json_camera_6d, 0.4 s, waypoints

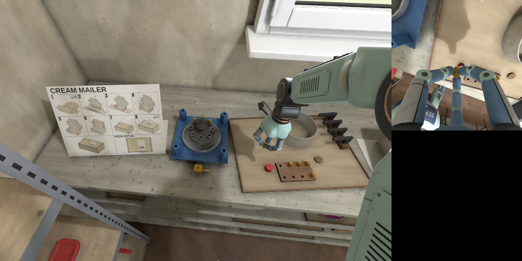R 262 48 692, 0 59 81, 99 10 -8, 11, tips 0 -14 145, 11 6 144, -12 7 144. Base. Camera 1545, 0 -59 -81
{"arm": {"position": [0.262, 0.048, 0.692], "rotation": [0.128, -0.800, 0.586, 0.992, 0.101, -0.079], "gripper": 0.011, "thumb": [0.000, -0.014, 0.145], "index": [0.011, 0.006, 0.144], "middle": [-0.012, 0.007, 0.144]}, "base": [0.000, 0.000, 0.000]}

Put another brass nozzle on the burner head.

{"arm": {"position": [0.127, -0.009, 0.700], "rotation": [0.277, -0.773, 0.571, 0.961, 0.226, -0.160], "gripper": 0.000, "thumb": [0.000, -0.007, 0.142], "index": [0.002, 0.001, 0.140], "middle": [-0.003, 0.002, 0.140]}, "base": [0.000, 0.000, 0.000]}
